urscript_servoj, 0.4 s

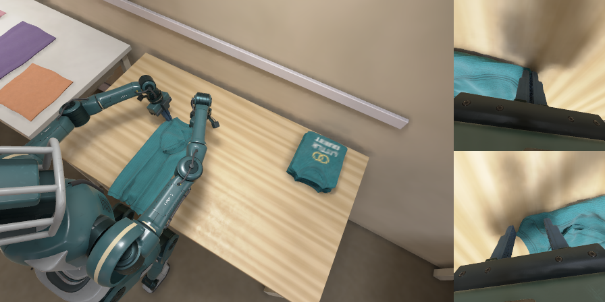R joints 82 3 -73 31 -101 94 116, 618 -93 834, -9 10 -99, -100 -1 9, 52. L joints 77 15 -74 50 -92 82 123, 610 77 818, 0 -32 -95, 100 1 0, 3. Torso joints 297. Base. Camera 111 -487 1844, 42 20 -89, 49 -87 3
servoj([1.4381, 0.0594, -1.2754, 0.5393, -1.7587, 1.6390, 2.0246]) # right
rq_move(135) # right
servoj([1.3511, 0.2639, -1.2914, 0.8774, -1.6041, 1.4226, 2.1414]) # left
rq_move(248) # left
set_torso([0.297])
set_base([0.000, 0.000, 0.0000])

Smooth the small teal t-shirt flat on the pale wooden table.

servoj([1.4248, 0.0351, -1.2801, 0.4846, -1.7604, 1.6164, 1.9974]) # right
servoj([1.3492, 0.2625, -1.2928, 0.8735, -1.6054, 1.4216, 2.1392]) # left
rq_move(254) # left
